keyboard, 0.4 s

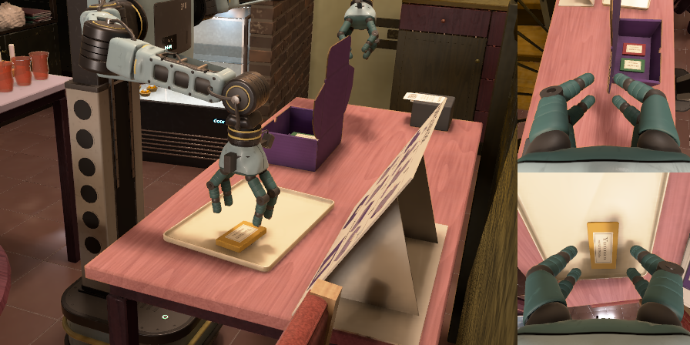R -13 519 1051, 0 100 1, 84 1 -54, 71, tips 19 -43 131, 19 44 131, -19 43 131, -19 -43 131. L 273 348 1671, -10 76 -64, -96 9 26, 25, tips 19 21 131, 19 -21 131, -19 -21 131, -19 21 131. Base. Camera 1366, 1 39 92, 100 -3 0

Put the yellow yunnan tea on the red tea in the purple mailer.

R> a1 f38
